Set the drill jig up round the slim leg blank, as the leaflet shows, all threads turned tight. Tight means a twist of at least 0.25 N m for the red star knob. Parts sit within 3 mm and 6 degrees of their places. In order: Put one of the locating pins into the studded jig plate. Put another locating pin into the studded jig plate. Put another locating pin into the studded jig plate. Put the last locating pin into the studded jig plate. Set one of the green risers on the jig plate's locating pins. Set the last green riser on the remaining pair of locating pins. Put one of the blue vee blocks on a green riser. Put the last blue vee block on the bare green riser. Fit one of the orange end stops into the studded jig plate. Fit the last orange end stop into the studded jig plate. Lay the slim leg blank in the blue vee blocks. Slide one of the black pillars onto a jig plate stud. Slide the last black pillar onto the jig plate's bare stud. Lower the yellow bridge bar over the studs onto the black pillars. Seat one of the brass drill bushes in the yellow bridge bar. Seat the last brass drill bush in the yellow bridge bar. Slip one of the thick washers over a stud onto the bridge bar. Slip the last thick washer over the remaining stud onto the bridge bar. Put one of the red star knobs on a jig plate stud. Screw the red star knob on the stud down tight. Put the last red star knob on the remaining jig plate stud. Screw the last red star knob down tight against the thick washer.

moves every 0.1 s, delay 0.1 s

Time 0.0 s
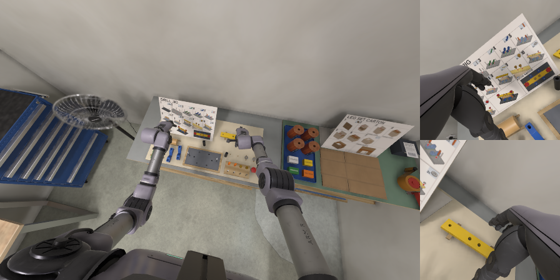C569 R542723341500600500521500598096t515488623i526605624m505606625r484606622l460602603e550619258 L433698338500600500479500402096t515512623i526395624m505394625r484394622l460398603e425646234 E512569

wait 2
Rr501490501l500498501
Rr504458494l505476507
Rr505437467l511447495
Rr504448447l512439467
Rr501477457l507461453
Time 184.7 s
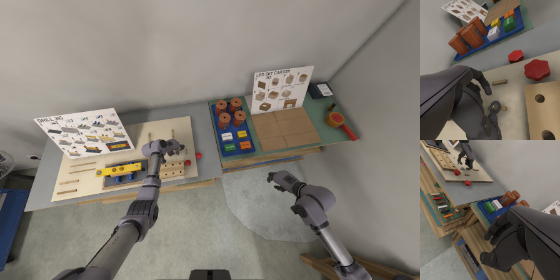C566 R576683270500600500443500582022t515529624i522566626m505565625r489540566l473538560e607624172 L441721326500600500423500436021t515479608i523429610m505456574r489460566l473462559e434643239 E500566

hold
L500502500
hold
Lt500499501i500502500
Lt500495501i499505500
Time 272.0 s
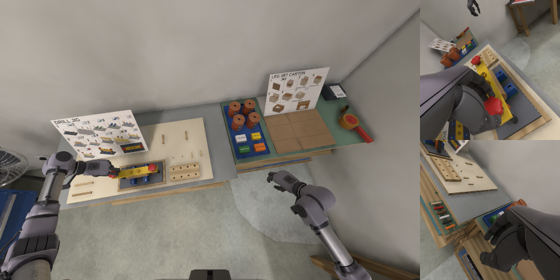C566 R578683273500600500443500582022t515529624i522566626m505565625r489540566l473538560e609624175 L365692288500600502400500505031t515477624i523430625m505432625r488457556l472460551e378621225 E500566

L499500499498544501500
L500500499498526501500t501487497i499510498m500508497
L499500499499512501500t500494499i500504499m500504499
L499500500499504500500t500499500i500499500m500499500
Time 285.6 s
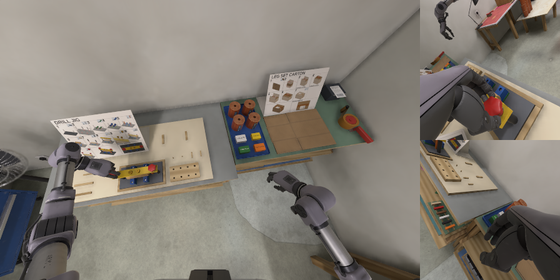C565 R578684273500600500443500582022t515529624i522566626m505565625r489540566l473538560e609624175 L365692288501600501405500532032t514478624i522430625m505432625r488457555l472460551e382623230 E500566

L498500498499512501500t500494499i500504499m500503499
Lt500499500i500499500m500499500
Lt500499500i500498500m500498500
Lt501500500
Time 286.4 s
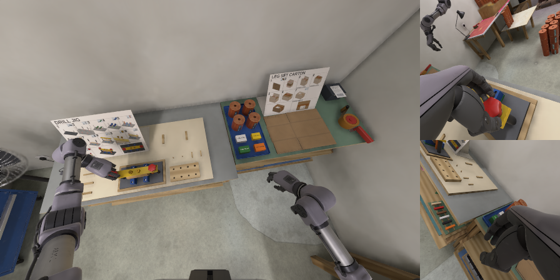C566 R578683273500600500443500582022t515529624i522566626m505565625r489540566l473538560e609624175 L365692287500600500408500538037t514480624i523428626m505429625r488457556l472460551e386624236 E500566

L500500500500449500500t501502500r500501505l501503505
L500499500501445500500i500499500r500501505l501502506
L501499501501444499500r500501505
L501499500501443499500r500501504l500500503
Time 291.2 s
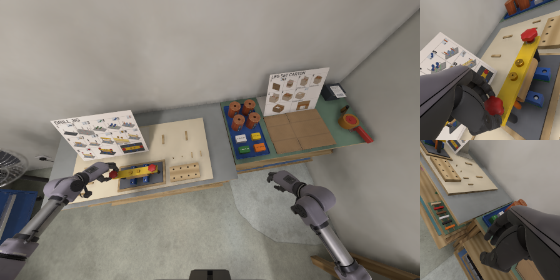C565 R578684273500600500443500582022t515529624i522566626m505565625r489540566l473538560e609624175 L365692288499600500452500412032t516477624i523429626m505431625r488457556l472460551e366605196 E500566

L500501497499545500500t500484496i499514496m500508497
L500501497499552500500
L499501497499556499500i499513497m500509497
L499501497499556500500t503483496i499513497
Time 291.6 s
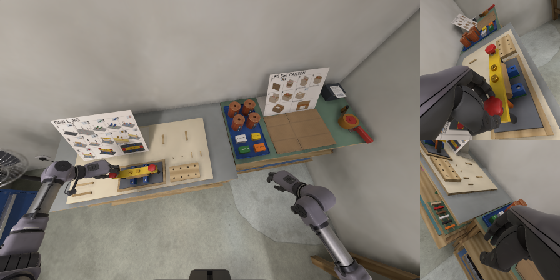C565 R578683273500600500443500582022t515529624i522566626m505565625r489540566l473538560e609624175 L365693288499600501408500461031t514477624i523430625m505431624r488457556l472460551e370614209 E500566

L499500498499557500500t503482496i499514497m500510497
L499500498499554500500
L499500498498538500500t504482496
L499500498498521501500t503486497i499510498m500507498
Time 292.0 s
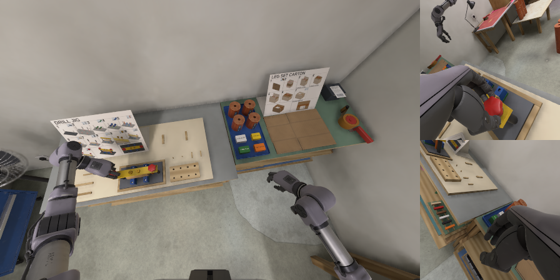C565 R578683273500600500443500582022t515529624i522566626m505565625r489540566l473538560e609624175 L365692288501600501407500536031t514477624i522431625m505432625r488457556l472460551e383623232 E500566

L499500498499508501500t501495499i500503499m500502499
Lt499500500i500499500m500499500
Li500499500m500499500
Lt501500500i500499500m500499500
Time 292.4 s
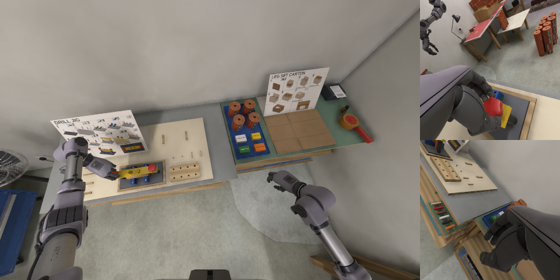C565 R578683273500600500443500582022t515529624i522566626m505565625r489540566l473538560e609624175 L365692287500600500412500547034t513479624i523429625m505430625r488457556l472460551e387625238 E500566

L500500500500495500500t501500500i500499500m500499500
L500500500500488500500t501502500i500497500m500497500
L500501500500471500500t501505500i501494500m500494500r500501503l500501502
L500501500500455500500r500502506l500501504
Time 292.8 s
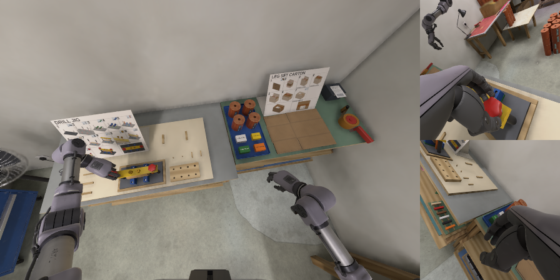C565 R578683273500600500443500582022t515529624i522566626m505565625r489540566l473538560e609624175 L365693287500600500404500528039t514481624i523426626m505427625r488457556l472460551e383624233 E500566

L500500500500447500500t501502500i500497500r500503507l500501504
L501499500501444500500r500502506l500501505
L501499501502445499500r500501504l500501504
L501499501502446499500l500501504
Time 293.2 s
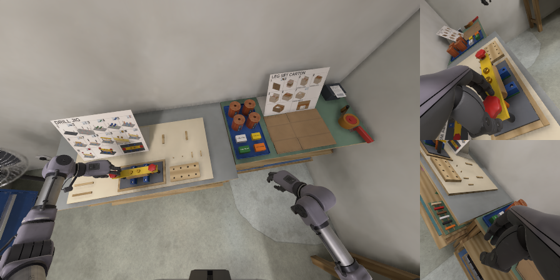C566 R578683273500600500443500582022t515529624i522566626m505565625r489540566l473538560e609624176 L365693287498600499408498461045t515483624i523423626m505424625r489460564l473462556e374618215 E500566

L501499501501452499500
L501500501501459499500r500500501
L501500501501462500500
L501500501502464500500
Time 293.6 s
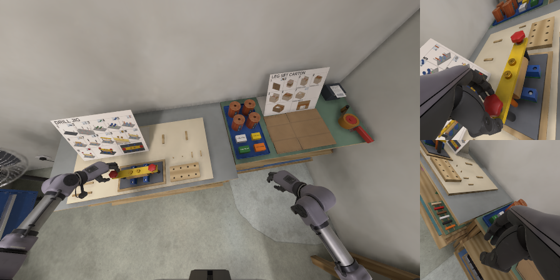C566 R578684273500600500443500582022t515529624i522566626m505565625r489540566l473538560e609624176 L364693287499600498458498409045t515483624i523423626m505423625r489460566l473462559e366606197 E500566

L502500501502465500500
L502500501501465500500
L502499502501461500500
L501500502501458501500
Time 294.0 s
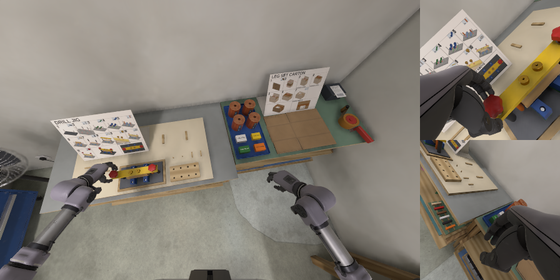C566 R578684273500600500443500582022t515529624i522566626m505565625r489540566l473538560e609624175 L365693288501600499508499400045t515483624i523423626m505423625r489460566l473462559e371613189 E500566

L500500501501453501500
L500500501501449501500
L499500501501444501500
L499500501500444501500
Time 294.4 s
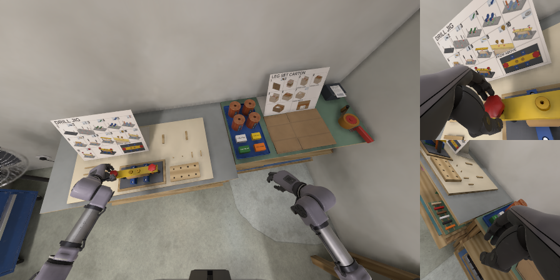C566 R578684273500600500443500582022t515529624i522566626m505565625r489540566l473538560e609624175 L365693288501600500572500431045t515483624i523423626m505423625r489460566l473462559e387630189 E500566

L500499501500452501500t500497500i500503500m500502501
L500499501500469501500t500495500i500505500m500504501
L500500500499485501500t500495500i499505500m500505500
L500501499499494500500t500495500i499506500m500506500
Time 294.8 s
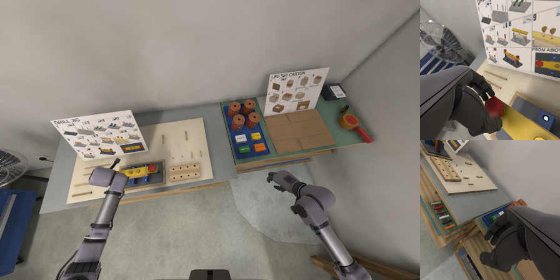C565 R578683273500600500443500582022t515529624i522566626m505565625r489540566l473538560e609624175 L364692288500600501596500471039t515480624i523427626m505426626r489460566l473462559e398640198 E500566

L500500500t500501500i499506500m500506500
Lt500501500i499506500m500505500
Lt501494499i500503499m500503499
Lt502479495i499507498m500507497r500500498l500500498
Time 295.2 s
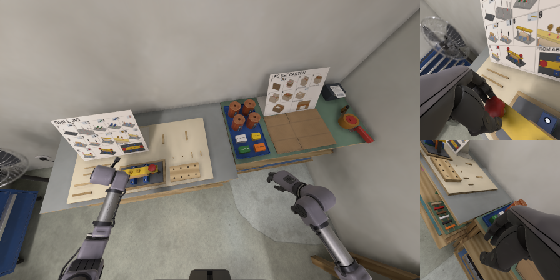C566 R577684273500600500443500582022t515529624i522566626m505565625r489540566l473538560e609624175 L364692288500600500597500474034t515481625i522432626m505431626r489460566l473462559e399640200 E500566

Lt503467490i499513496m500512495r500500497
Lt503465488i499516495m500515494l500500497
Li499518495m500516494r500500497
L500499501500504500500t504466488r500500497l500500498
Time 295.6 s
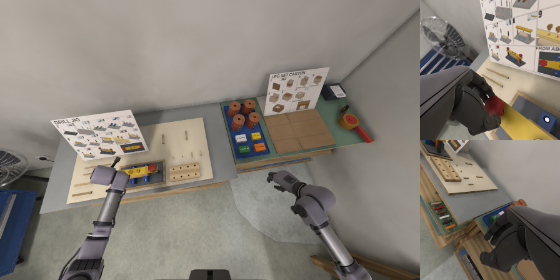C566 R578684273500600500443500582022t515529624i522566626m505565625r489540566l473538560e609624176 L365693288500600500597500474030t514476624i522432625m505431625r489460563l473462557e399640200 E500566

L500500501500510500500l500500498
L499500500500525500500r500500497l500500498
L500500500500540500500
L500500500500547500500r500499497l500499498
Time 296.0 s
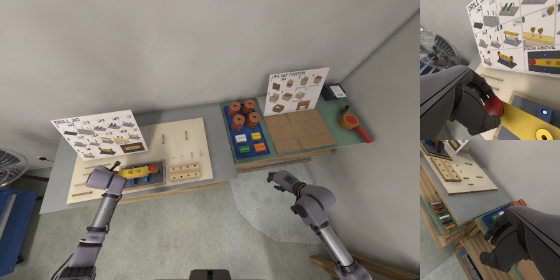C566 R578683273500600500443500582022t515529624i522566626m505565625r489540566l473538560e609624175 L365693288500600499587500451030t513476624i522432626m505432625r489460560l473462554e396638196 E500566

L501500500500549500500
L501500499500549499500
L501500499501548499500t506466487i499518494r500499499l500499498
L501500499501535499500
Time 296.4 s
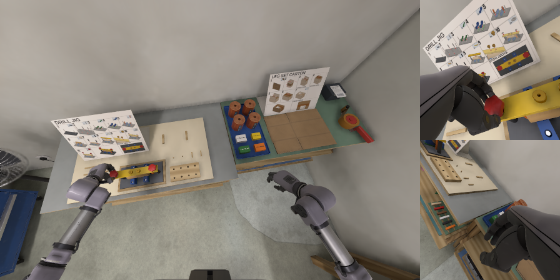C566 R577684273500600500443500582022t515529624i522566626m505565625r489540566l473538560e609624176 L365693288499600499534500406029t514476624i522431626m505431625r488459557l473461552e379622187 E500566

L501499499500520499500
L502499500500509499500t504468488m500517493r500499499l500499499
L502500500500503500500
hold
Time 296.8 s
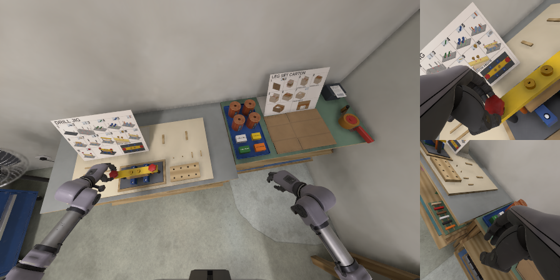C565 R577684273500600500443500582022t515529624i522566626m505565625r489540566l473538560e609624175 L365693288500600500508500400029t515475624i522431626m505431626r488458556l472460551e372613188 E500566

hold
L501500499499514499500
L501501499499528499500
L500502499499534500500
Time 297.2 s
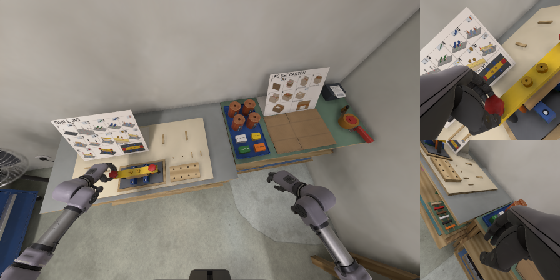C566 R577684273500600500443500582022t515529624i522566626m505565625r489540566l473538560e609624175 L364693288500600500494500400029t516475624i522431626m505431625r488457556l472460550e371612189 E500566

L501502498499534500500
L501501498500532499500
L502501498500522499500t500468488i498520494m500516494
hold
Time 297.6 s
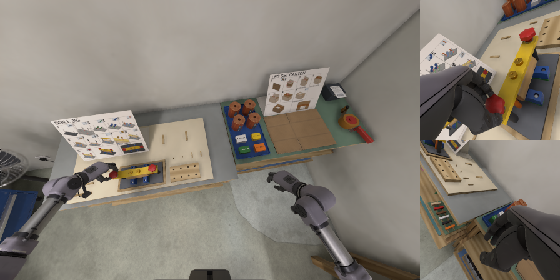C565 R577684273500600500443500582022t515529624i522566626m505565625r489540566l473538560e609624175 L364693288500600501451500413029t519475624i522430626m505432625r488457556l472460550e366606197 E500566

hold
hold
L501501498499516500500t498468488
L501501499499530500500
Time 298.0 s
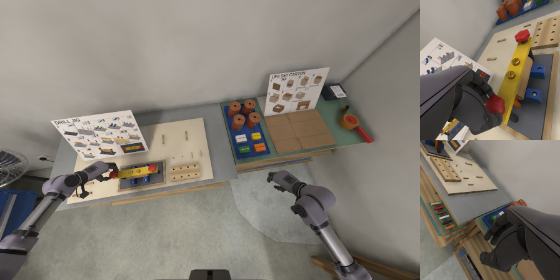C565 R578684273500600500443500582022t515529624i522566626m505565625r489540566l473538560e609624175 L364693289499600500443500418029t518475624i523430626m505432625r488457556l472460550e366607200 E500566

L502501499499537500500
L502501498500535500500
L502501498500524499500t496468488
hold
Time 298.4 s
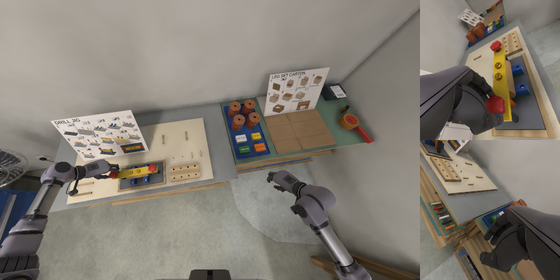C565 R578684273500600500443500582022t515529624i522566626m505565625r489540566l473538560e609624175 L365693289500600501414501449029t520476624i522430626m505432625r488457556l472460550e370614208 E500566

hold
L501501497499502501500t493468488m500515494
hold
hold
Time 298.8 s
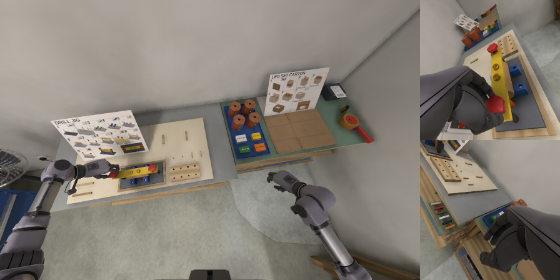C565 R578684273500600500443500582022t515529624i522566626m505565625r489540566l473538560e609624175 L365693289500600501413500451029t520476624i522430626m505432625r488457556l472460550e371615210 E500566

L501501498499515500500t492468488
L501501499499528500500
L502501499499534500500
L502501498500532501500
